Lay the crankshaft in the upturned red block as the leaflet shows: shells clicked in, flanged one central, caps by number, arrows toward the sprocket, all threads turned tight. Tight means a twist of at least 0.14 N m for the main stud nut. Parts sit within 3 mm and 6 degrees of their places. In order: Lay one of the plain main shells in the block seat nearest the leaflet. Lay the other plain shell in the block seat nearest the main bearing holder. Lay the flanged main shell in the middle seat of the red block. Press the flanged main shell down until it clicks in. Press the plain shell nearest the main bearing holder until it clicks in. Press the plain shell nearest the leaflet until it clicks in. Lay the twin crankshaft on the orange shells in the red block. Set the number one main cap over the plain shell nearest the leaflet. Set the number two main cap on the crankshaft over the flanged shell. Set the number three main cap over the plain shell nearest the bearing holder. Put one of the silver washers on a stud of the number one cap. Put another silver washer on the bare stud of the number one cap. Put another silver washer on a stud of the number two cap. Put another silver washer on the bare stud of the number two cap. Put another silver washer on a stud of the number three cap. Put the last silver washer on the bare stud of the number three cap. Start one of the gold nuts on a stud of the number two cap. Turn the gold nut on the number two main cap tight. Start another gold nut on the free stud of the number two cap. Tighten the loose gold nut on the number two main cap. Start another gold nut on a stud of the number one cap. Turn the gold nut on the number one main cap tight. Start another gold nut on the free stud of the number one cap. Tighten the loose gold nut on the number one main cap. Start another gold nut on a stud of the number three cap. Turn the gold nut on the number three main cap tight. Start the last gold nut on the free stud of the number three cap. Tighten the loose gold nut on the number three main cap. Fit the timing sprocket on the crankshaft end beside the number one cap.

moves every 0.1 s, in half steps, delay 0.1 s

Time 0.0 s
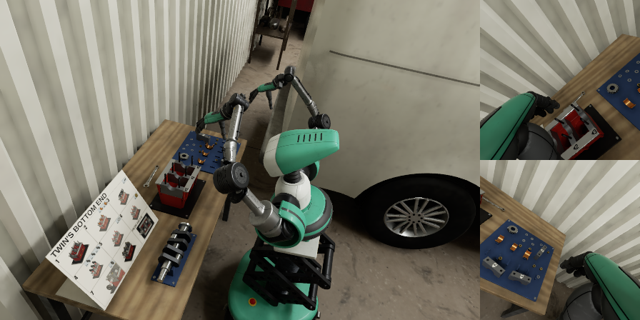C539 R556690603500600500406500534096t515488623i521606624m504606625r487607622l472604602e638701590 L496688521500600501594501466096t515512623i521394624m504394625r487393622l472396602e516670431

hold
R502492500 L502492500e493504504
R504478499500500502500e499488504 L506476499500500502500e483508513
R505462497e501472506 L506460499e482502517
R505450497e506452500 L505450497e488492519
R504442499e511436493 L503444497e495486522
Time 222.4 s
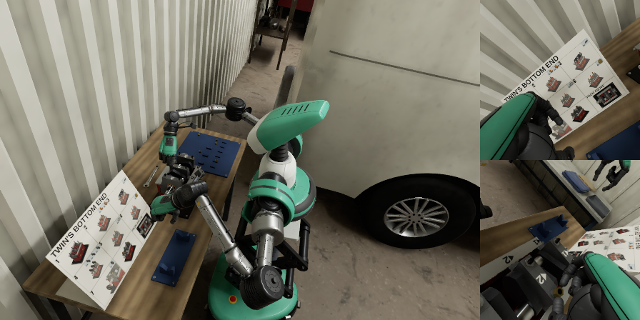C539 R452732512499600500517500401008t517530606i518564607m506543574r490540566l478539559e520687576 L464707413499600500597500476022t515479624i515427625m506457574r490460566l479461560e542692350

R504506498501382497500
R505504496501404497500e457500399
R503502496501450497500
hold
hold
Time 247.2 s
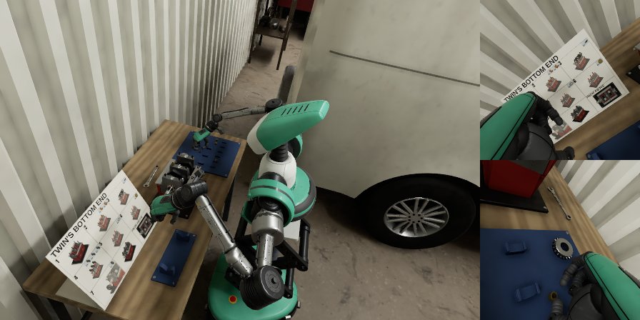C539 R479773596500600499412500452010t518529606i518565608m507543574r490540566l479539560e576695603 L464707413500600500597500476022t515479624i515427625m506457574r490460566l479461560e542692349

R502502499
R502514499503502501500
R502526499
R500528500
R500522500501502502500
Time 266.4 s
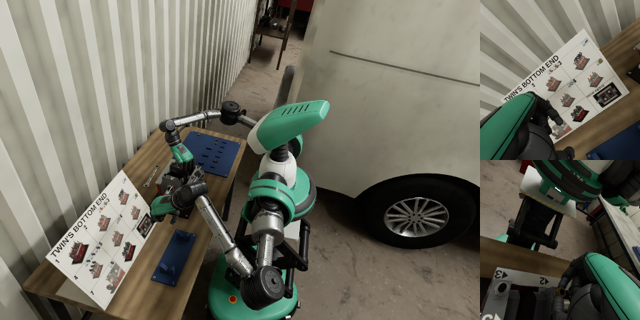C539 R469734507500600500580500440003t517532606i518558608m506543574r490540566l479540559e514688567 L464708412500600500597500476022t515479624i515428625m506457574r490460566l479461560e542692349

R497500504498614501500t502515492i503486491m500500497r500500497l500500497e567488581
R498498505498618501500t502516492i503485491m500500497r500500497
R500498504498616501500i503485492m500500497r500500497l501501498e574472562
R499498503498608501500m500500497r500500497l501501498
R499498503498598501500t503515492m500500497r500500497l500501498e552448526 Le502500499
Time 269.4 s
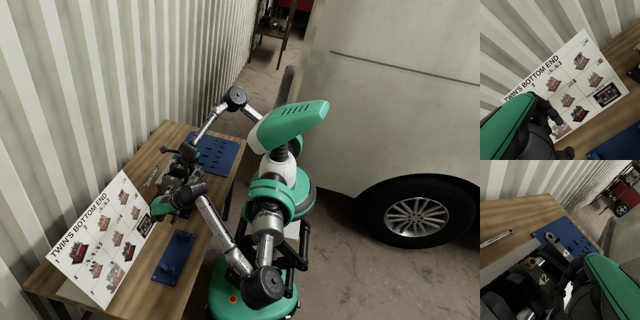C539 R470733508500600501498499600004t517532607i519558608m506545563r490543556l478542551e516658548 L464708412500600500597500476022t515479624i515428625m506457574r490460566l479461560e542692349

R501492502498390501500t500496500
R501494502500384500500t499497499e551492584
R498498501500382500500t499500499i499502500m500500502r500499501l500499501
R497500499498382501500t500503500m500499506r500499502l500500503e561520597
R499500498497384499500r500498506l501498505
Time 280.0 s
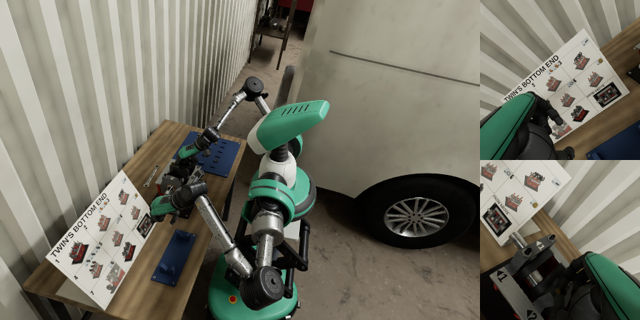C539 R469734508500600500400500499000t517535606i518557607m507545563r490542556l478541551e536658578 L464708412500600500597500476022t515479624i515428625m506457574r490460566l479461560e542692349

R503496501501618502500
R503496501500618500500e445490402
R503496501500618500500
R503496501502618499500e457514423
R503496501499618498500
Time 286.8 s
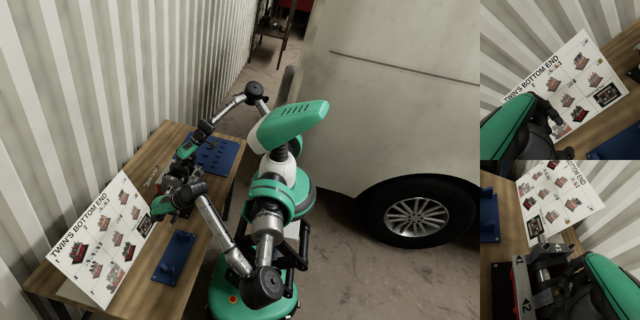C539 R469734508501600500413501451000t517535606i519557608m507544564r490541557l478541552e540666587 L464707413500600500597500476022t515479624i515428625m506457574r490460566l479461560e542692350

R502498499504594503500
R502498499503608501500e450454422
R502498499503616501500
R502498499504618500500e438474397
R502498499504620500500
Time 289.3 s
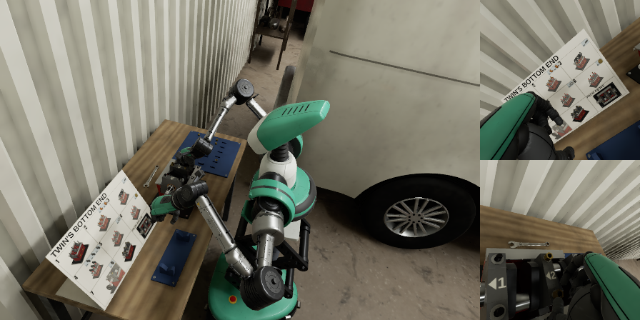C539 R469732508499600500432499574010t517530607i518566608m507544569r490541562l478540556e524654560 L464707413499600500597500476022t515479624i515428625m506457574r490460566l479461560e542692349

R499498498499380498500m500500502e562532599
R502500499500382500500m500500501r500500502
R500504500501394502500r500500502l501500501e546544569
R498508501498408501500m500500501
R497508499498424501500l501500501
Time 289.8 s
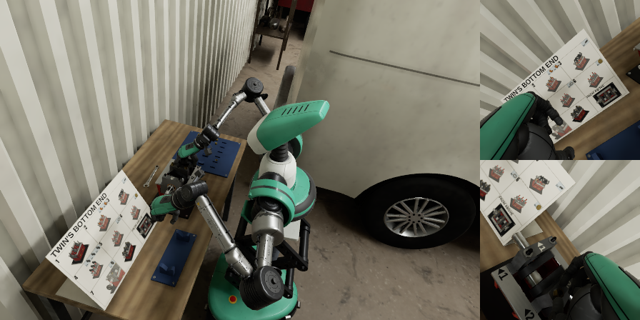C539 R469732508500600502401500485008t517531607i518564608m506543573r490541564l478540558e538662583 L464707413500600500597500476022t515479624i515428625m506457574r490460566l479461560e542692349

R497504499498458501500l500499501
R498500501498486501500
hold
hold
R502500499499502498500t500504500i500496500
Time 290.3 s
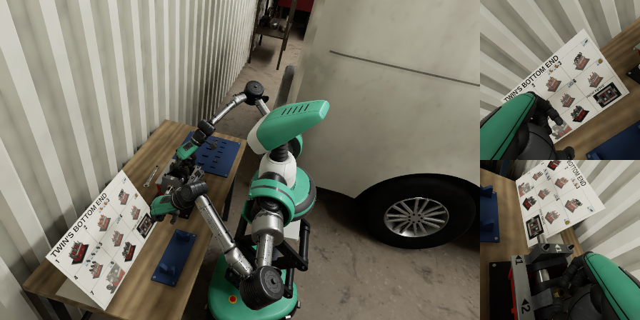C539 R468734508499600501417499444008t517530607i518564608m506543574r490540566l478539560e540668587 L464708413500600500597500476022t515479624i515428625m506457574r490460566l479461560e542692349

R502500499499504498500t500505500i500495500
R502498499499508498500e501492497
R502498499500516500500t501498500i501495500e502484495
R500500500500534500500t501498499i500499499
R502500499500550500500t502508495i502491495m500500499r500500499l501501499
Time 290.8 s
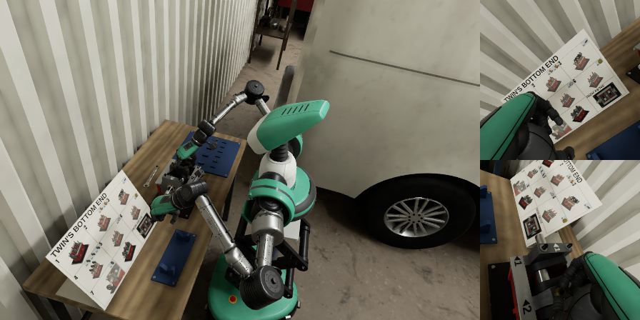C539 R469734508500600500414500450004t517533607i518560608m506543574r490540566l478539560e540666587 L464707413500600500597500476022t515479624i515428625m506457574r490460566l479461560e542692350

R503500501500558500500t502519490i503484489m500500497r500500497l501500497
R503500501501562502500t503523486i505479485e478472466
R503498501501566502500m500500497r500500497l501500497
R503498501500566500500t504523486i504478484m500500497r500500497l501500497e469472453
R501500502500564500500m500500497
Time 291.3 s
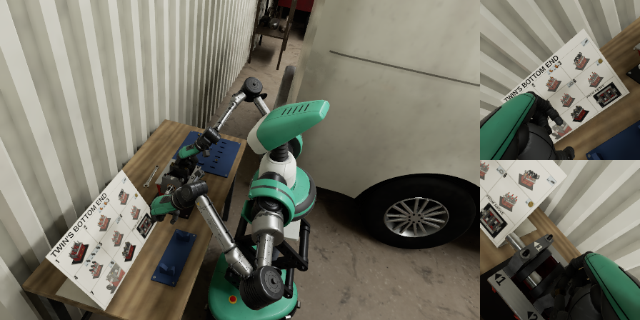C539 R469734508499600500400499495001t517535606i519558607m506543571r490540563l479539557e535660579 L464707413500600500597500476022t515479624i515428625m506457574r490460566l479461560e542692349

R503500501500564500500m500500497r500500497l500500498
R503500501500564500500t504522485i505477483m500500497r500501497l500500498e465486444
R503500501500564500500
R503500501500564500500m500500497r500501498l500501498e469492444
R503500501500560500500
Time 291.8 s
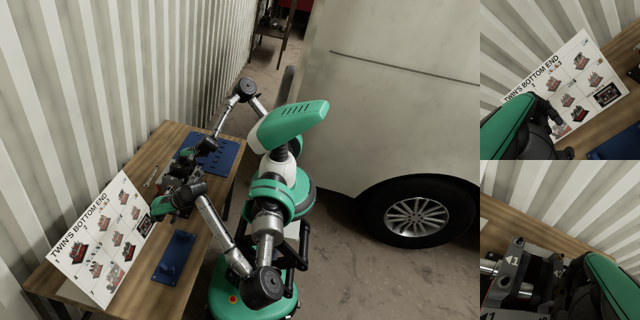C539 R470734508499600500419499559001t517535606i519558608m506543566r490541558l479539553e526655565 L464708412500600500597500476022t515479624i515428625m506457574r490460566l479461560e542692349

R503500501500536500500
R503500501500512500500m500501498r500501499l500501499
hold
hold
R501500502499518498500m500501500r499501499l500501499
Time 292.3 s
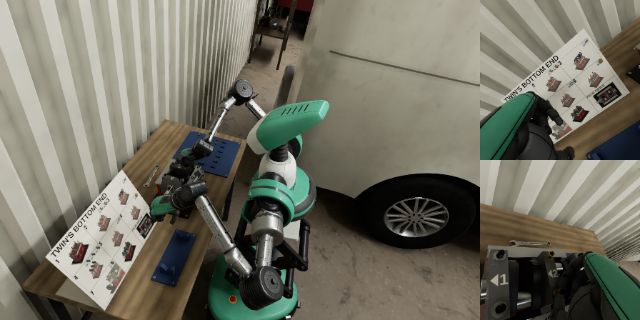C539 R470734508499600500439499580001t517535606i519558608m506544563r490542557l478541551e522655558 L464708413500600500597500476022t515479624i515428625m506457574r490460566l479461560e542692350

R501500502501540497500
R500500500502552499500e479504461
R502500499500556500500
R503500501498536501500
R503500501500512500500t506523484
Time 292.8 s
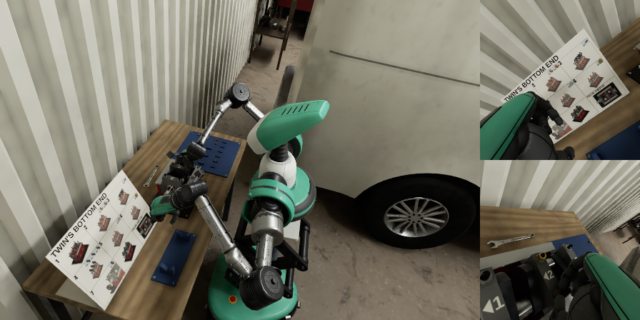C539 R470734508500600501472499596002t516535606i519558608m506545563r490543556l478542550e518656551 L464708412500600500597500476022t515479624i515428625m506457574r490460566l479461560e542692349

hold
hold
R502500499498518501500
R500500500498540501500
R500500500500552500500e485512474
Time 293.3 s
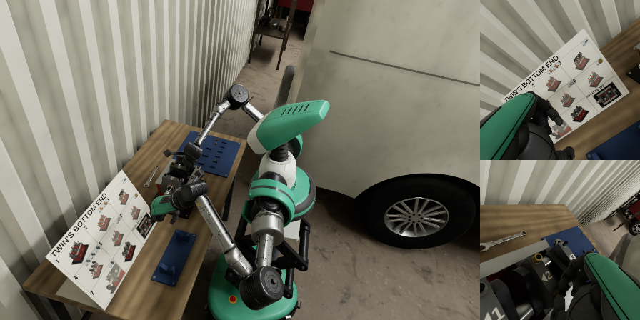C539 R470734508500600501479499598002t516535606i519558608m506545563r490543556l478542550e517657549 L464708413500600500597500476022t515479624i515428625m506457574r490460566l479461560e542692349

R502500499500556500500
R502500499500536500500
R502500499498512501500
R502500499498502501500
hold
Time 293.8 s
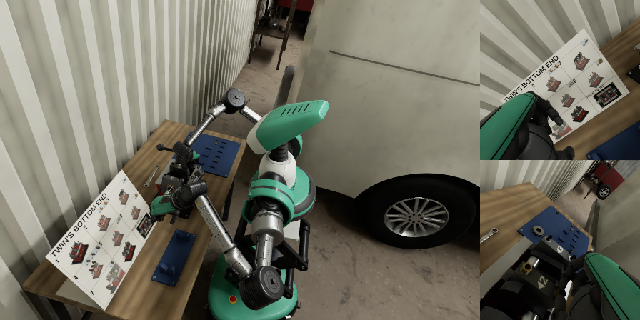C539 R470734508500600501518499598002t515535606i519558608m506545563r490543556l478542550e514660545 L464708413500600500597500476022t515479624i515428625m506457574r490460566l479461560e542692350

Rt506518489i503483488
Rt502507497i501493497
Rt500499500i500501500
Rt500498500
Rt500498500i500502500
Rt500497500i500503500
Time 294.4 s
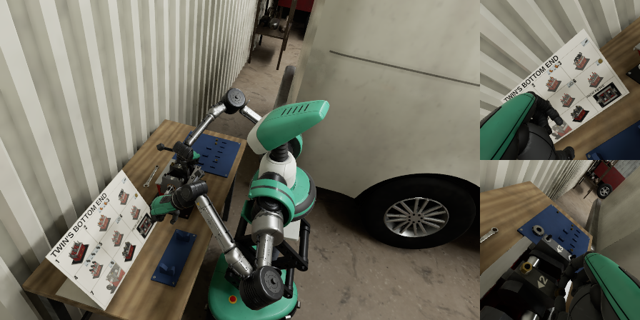C539 R470734507500600500518500598003t515533607i519559608m506545563r490543556l478542550e514660545 L464708413500600500597500476022t515479624i515428625m506457574r490460566l479461560e542692349

R500498500t500496500i499504500
Rt500498500i499504500m500500501r500500501l500500501
Rt501500500m500499505r500500503l500499503
Rt502501500i500501499m500500506r500499503l501497504
Rm500500506r500498507l501499504
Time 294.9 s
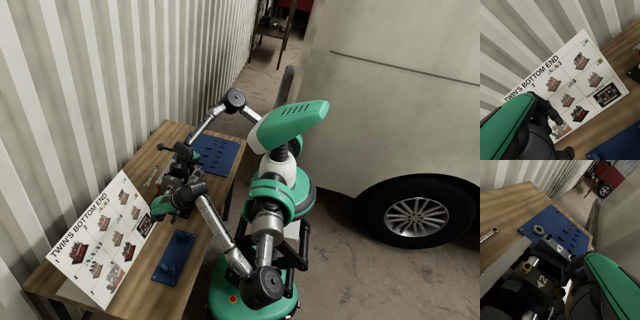C539 R470734507500600500518500598009t515530606i518564608m506545564r490543557l478542552e514660545 L464707413500600500597500476022t515479624i515428625m506457574r490460566l479461560e542692349

Rm500500506r500499504
Rt501500500m500499505r500500504l500500502
R500496500t500498500i499501500r500500502l500500502
R501478502t500498500r500500502
R501460511500496500500m500500501r500500502l501500502
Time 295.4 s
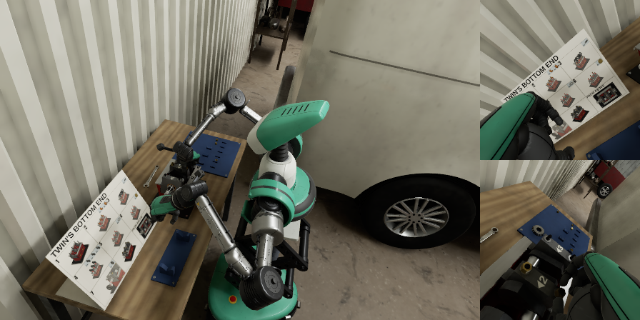C539 R470734507500600500518500598009t517530606i518564607m506544573r490541563l478540556e514660545 L464708413500600500597500476022t515479624i515428625m506457574r490460566l479461560e542692349

R502458541500486500500
R503466576500476500500r500499501e544462556
R503476605500466500500r500499501l500500501e563456572
R505482617500460500500e570472588
R504490622499458498500l500499501e572502605
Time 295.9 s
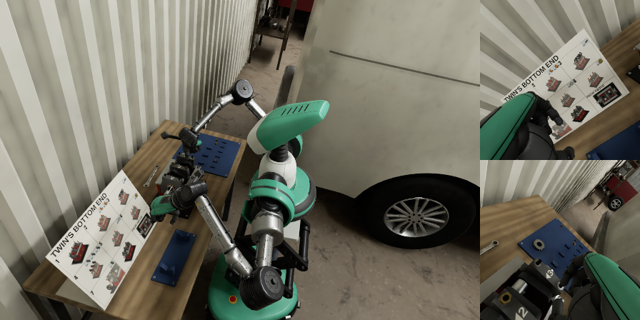C539 R470725519500600500505500600011t517529606i518565608m506544574r490541566l479540558e524652557 L464708412500600500597500476022t515479624i515428625m506457574r490460566l479461560e542692349

R503496623502456499500
R503508623502456499500
R503520618500456500500e582562603
R504534615500456500500e583590600
R504544615501458502500e588608589
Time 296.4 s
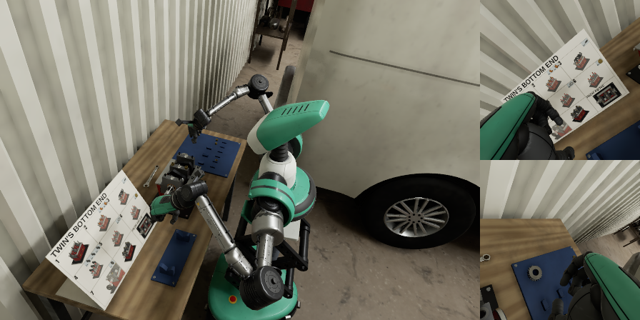C539 R471724552501600500465500594011t517529606i518565608m506544574r490540566l478539559e545659586 L464708413500600500597500476022t515479624i515428625m506457574r490460566l479461560e542692349

R503550614501458502500e589604566
R504554611501458502500e590590546
R504554611501458502500e584574529
R503554614501458502500
R503554614501458502500
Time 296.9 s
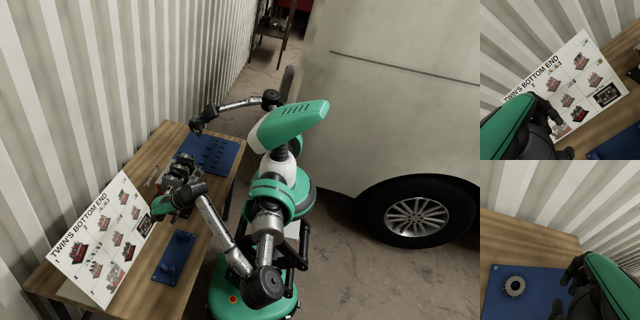C539 R472738586501600500428500569011t517529606i518565608m506544574r490540566l478539559e569684602 L464708413500600500597500476022t515479624i515428625m506457574r490460566l479461560e542692349

R503556614501460502500
R503554614501460502500
R503554614500458500500
R502554612500458500500
R501552610501462502500
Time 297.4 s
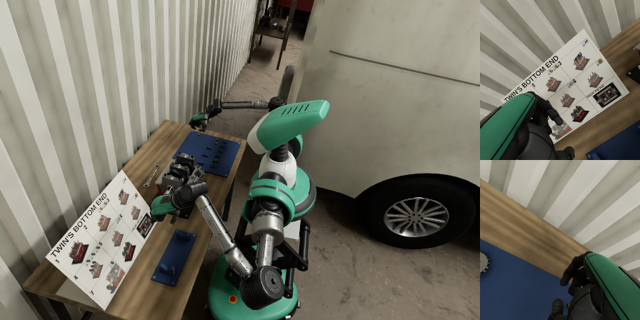C539 R473752614501600501408501539011t517529606i518565608m506544574r490540566l478539559e579692603 L464707413500600500597500476022t515479624i515428625m506457574r490460566l479461560e542692349

R501556595502468504500
R499560573501476502500
R499556545501486502500
R498548519501494502500
R500528504
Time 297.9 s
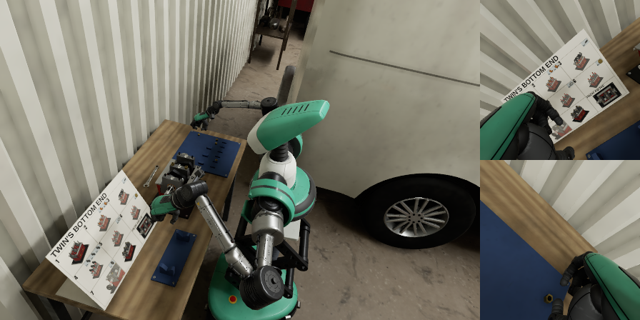C539 R473769639501600501400501508011t517529606i518565608m506544574r490540566l478539559e568694603 L464707413500600500597500476022t515479624i515428625m506457574r490460566l479461560e542692349

hold
hold
hold
R497516499498500501500
R497530499
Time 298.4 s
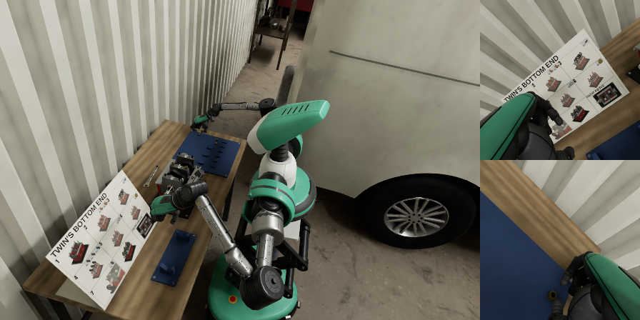C539 R473772639500600501400500508011t517529606i518565608m506544574r490540566l478539559e567696602 L464707413500600500597500476022t515479624i515428625m506457574r490460566l479461560e542692349

R497532499
R500526500
R502516499
hold
hold
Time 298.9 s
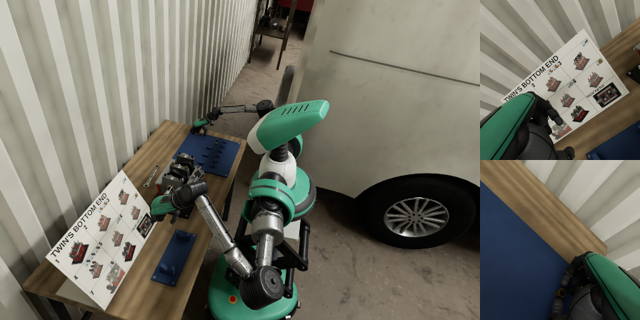C539 R473779639500600500400500508010t517529606i518565607m506544574r490540566l478539559e564698602 L464707413500600500597500476022t515479624i515428625m506457574r490460566l479461560e542692350

Rt501500500
Rt501503500i500498501
Rt500505500i500496501
hold
Rt500503500i501495500
Ri500495500
Rt500501500
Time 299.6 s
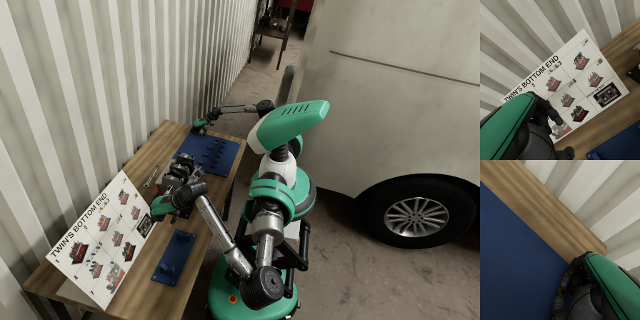C539 R472779639499600500400499508005t517533606i518561608m506544574r490540566l478539559e564698602 L464708413500600500597500476022t515479624i515428625m506457574r490460566l479461560e542692349

Rt500498500i500499500
Rt500501499i500498499m500500498r500500498l501500499
R502500499t501503498i501497498m500500497r500500497l501501497
R500490500m500500497
R500472500t501504498i501496499m500500497r500500497l501500497
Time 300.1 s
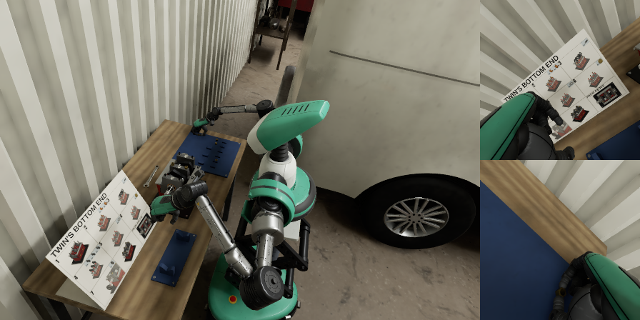C539 R473779639500600500400500508003t517533606i518558607m506544572r490540565l479539558e564698602 L464708413500600500597500476022t515479624i515428625m506457574r490460566l479461560e542692349

R499452494500498500500m500500497r500500497l501500498
R497436484500494500500t500504499m500500497l500500498
R491432458500482500500i500495498m500500497r500500497l500500498
R487432431500470500500m500500497l500500498
R485436408500462500500t500505498m500500497r500501497l500501498
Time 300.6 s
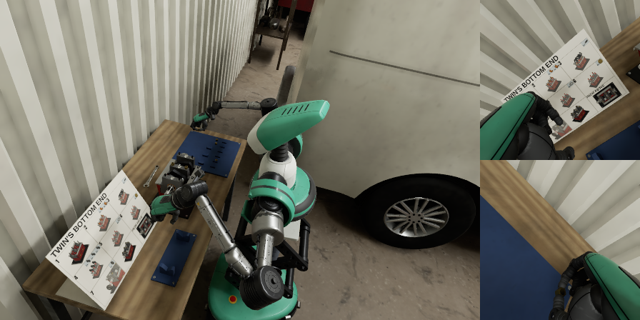C539 R472766634499600500400499501002t518534606i519558608m506544568r490540561l479540554e569695603 L464707413500600500597500476022t515479624i515428625m506457574r490460566l479461560e542692349

R484438395500456500500
R481440390499454498500m500500497r500501498l500501498
R482442387499454498500
R482442387497452499500e477480498
R482440387497452499500m500501499r500501499l500501499e469476495
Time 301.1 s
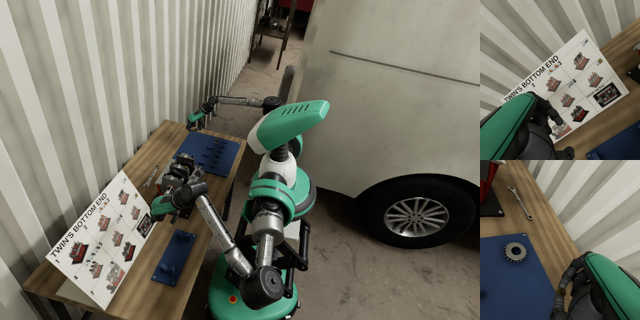C539 R467749607499600502407500463002t517534606i518558608m506544563r490541557l478541552e571692603 L464707413500600500597500476022t515479624i515428625m506457574r490460566l479461560e542692349

R480440388497454499500e463478493
R482442387499454498500e454476491
R480440388500452500500t501504498r499502499
R480442388498452501500
R481450385497454499500
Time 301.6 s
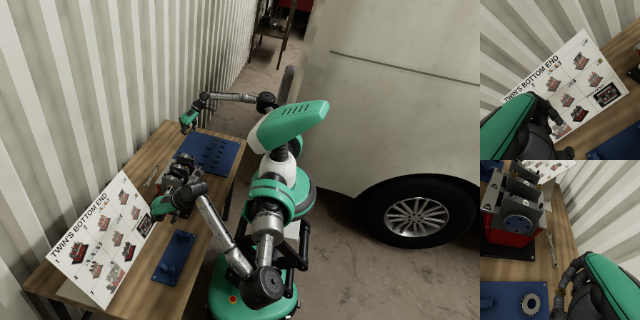C539 R462733576499600501433500426002t517534606i518558608m506545562r490542556l478542551e560686601 L464708413500600500597500476022t515479624i515428625m506457574r490460566l479461560e542692350

R483458384499454498500
R481468381500452500500e423478463
R480480377500452500500e421480455
R479492377499454498500e417486446
R480502377499454498500e418496439
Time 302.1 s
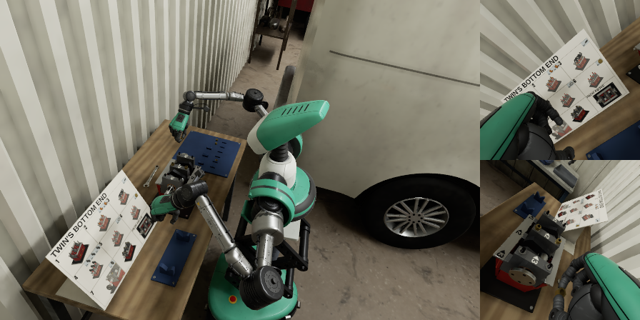C539 R457723547499600501467501405002t518534606i518558608m506545562r490543556l478542551e540680592 L464707413499600500597500476022t515479624i515428625m506457574r490460566l479461560e542692350

R480506377498454501500e418498430
R480508377498456501500
R479508381500458500500
R482506387500460500500e433510405
R484508401498464501500e448506409
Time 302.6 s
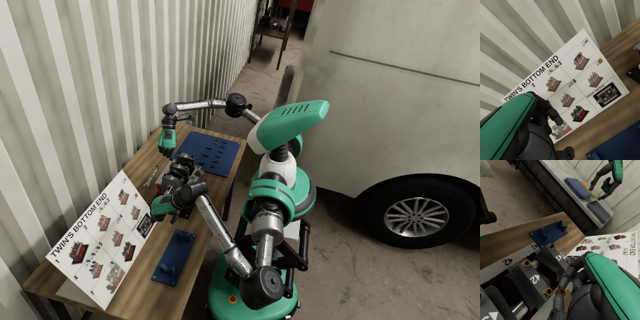C539 R451724510500600500514500401002t518534606i518558608m506545562r490543556l478542551e518681571 L464708413500600500597500476022t515479624i515428625m506457574r490460566l479461560e542692349

R488508419499470503500
R491518449501480502500
R495524476500490500500
R498518492
hold
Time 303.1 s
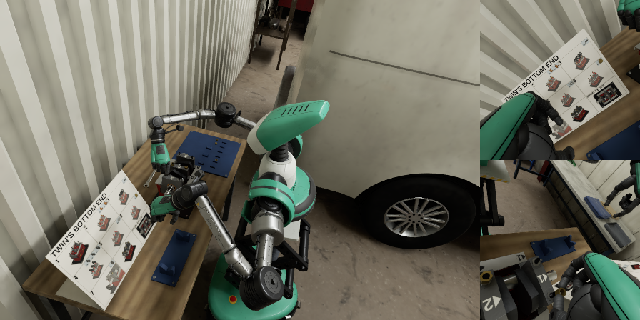C539 R448728492500600500537500407002t518534606i518558608m506545562r490543556l478542551e508684552 L464708412500600500597500476022t515479624i515428625m506457574r490460566l479461560e542692349

hold
hold
R500500500
R501504502497500504500
R503508501495500504500
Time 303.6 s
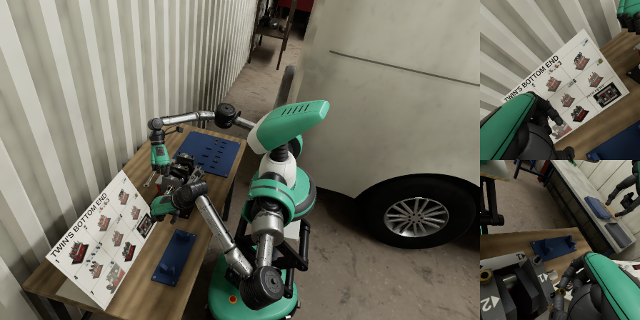C539 R448729491500600499538500407002t518534606i518558608m506545562r490543556l478542551e508684552 L464708413500600500597500476022t515479624i515428625m506457574r490460566l479461560e542692349

R503510501t500504499i501494497
R501510502498500501500
R500510500
R500510500
R500510500
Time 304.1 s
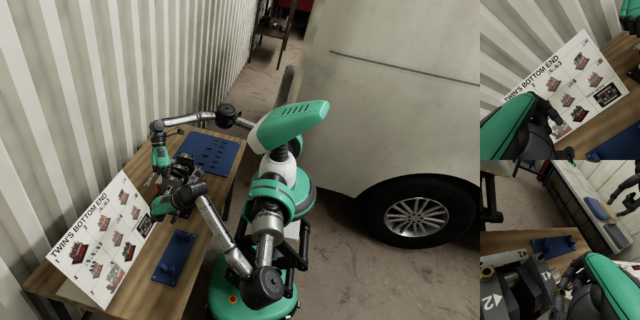C539 R448732491498600497538498407003t518534606i518558608m506545562r490543556l478542551e508686555 L464708412500600500597500476022t515479624i515428625m506457574r490460566l479461560e542692349

R500510500
R500500500
hold
hold
hold
hold
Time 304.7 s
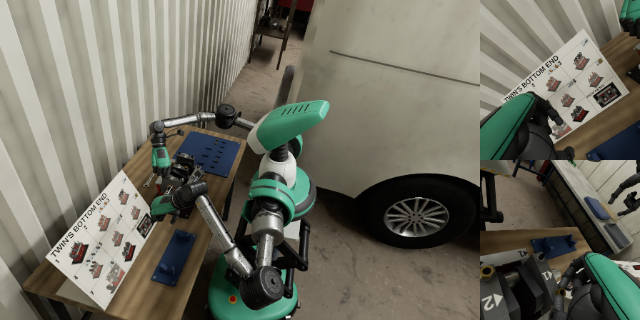C539 R448733491498600497538498407003t518534607i518558608m506545562r490543556l478542551e508686555 L464707413500600500597500476022t515479624i515428625m506457574r490460566l479461560e542692349

hold
R499500503502512499500
R497500504505522496500t500509496i502491495m500500501r500500501l501500501
R497500504503524496500t501514493i503486491m500500502
R497500504502528499500t502517491i504484489m500500501
R498500505503562501500e527478553
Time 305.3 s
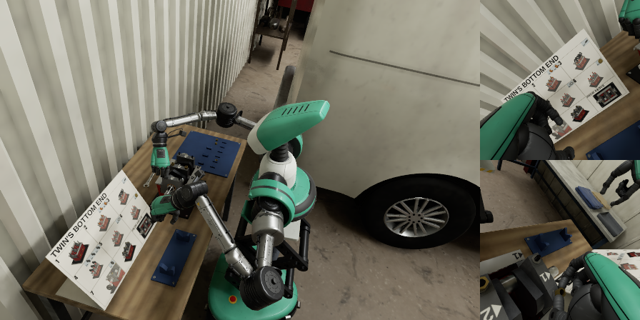C539 R448733491499600499523500403002t518534606i519558608m506545564r490543557l478542551e509686557 L464707412500600500597500476022t515479624i515428625m506457574r490460566l479461560e542692349

R496500506500596500500m500500499r500500499e548454573
R498500505498604501500i504483489
R501500506498596501500l500500499e543426530
R500500504498590501500
R502500504500584500500e532386460
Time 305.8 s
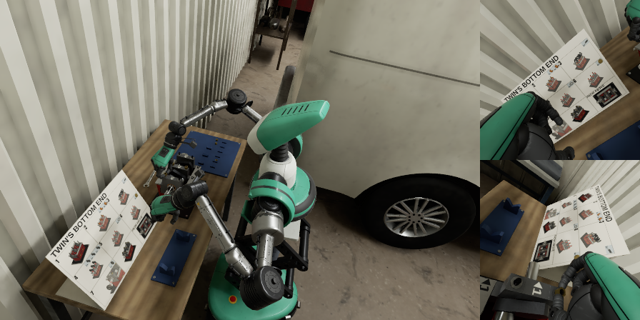C539 R448733492499600500444500417001t519535607i518558608m506545563r490543556l478542551e519673570 L464707413500600500597500476022t515479624i515428625m506457574r490460566l479461560e542692349

R502500504500580500500
R502500504500578500500
R502500504500578500500
R504500503502578499500e506460429
R504502503502586499500e483504464
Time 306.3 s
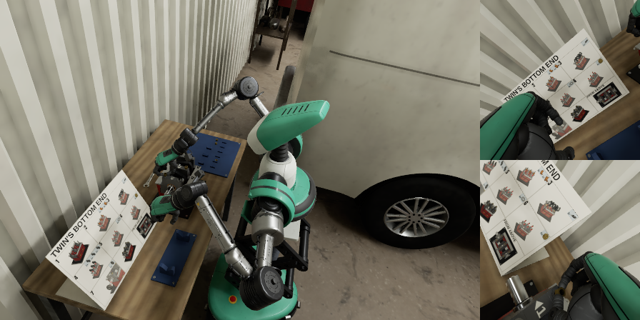C539 R448733492499600500403499477001t519535607i518558608m506545563r490543556l478542551e527645551 L464708412500600500597500476022t515479624i515428625m506457574r490460566l479461560e542692349

R503502501500602500500e458538476
R504502500500614500500e440564475
R504502498499618498500e434582467
R504502498497618499500e441578446
R503502496497618499500e445590440
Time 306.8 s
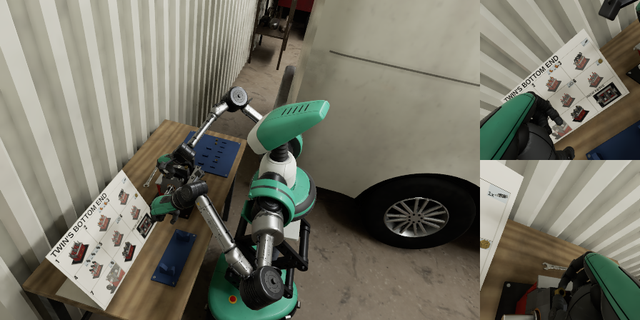C539 R449733492499600501421499561001t519535607i518557608m506545563r490543556l478542551e516656542 L464707413500600500597500476022t515479624i515428625m506457574r490460566l479461560e542692350

R503502496499596498500e455592457
R503502496498550496500
Rt500516491
hold
hold
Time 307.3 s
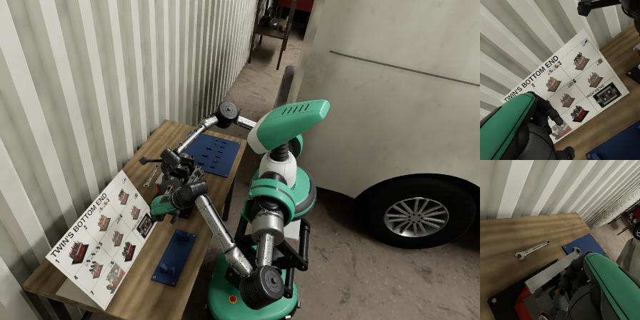C539 R449733492500600501476499597001t519535607i518557608m506545563r490543556l478542551e507671533 L464707413500600500597500476022t515479624i515428625m506457574r490460566l479461560e542692350

R500502500499498498500t500509495i502490494e497510508
R499500503499496498500t500501500i500499500e497514512
R499500503497492499500t500499500i500501500e498508514
R498500501498488501500t500499500i500502500
R500500500500490500500t500498500i500502500e498508514 Le500498500
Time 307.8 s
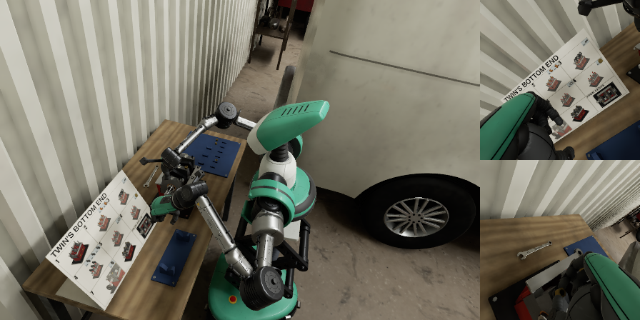C539 R449733492500600500472500596003t518533607i518558608m506545563r490543556l478542551e507673534 L464708412500600500597500476022t515479624i515428625m506457574r490460566l479461560e542692349

R501498502499486498500t500497500i499503500e498514519
R499496503499448498500t500496501
R498492501500406500500t500497500
R501492502500386500500t500500499i500502500m500499504r500499502l500499501
R501496502500382500500m500500506r500498506l501498505
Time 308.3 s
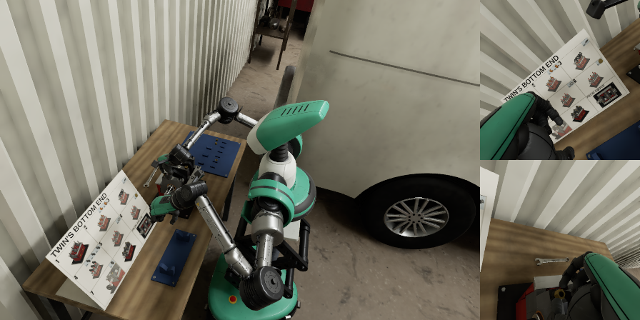C539 R449732492500600500436500577009t518529608i518562608m506545563r490543556l478542551e509673545 L464708412500600500597500476022t515479624i515428625m506457574r490460566l479461560e542692349

R498498501497382499500t499502499m500500506r500499505l500498504e539512601
R497500499497384499500t499501500m500500506r500499503l501499506
R499498498498390501500m500499505r500500502
R499500498498398501500m500499504r500500502l501499504e525534552
R497498499498404501500m500500502r500500502l500500502
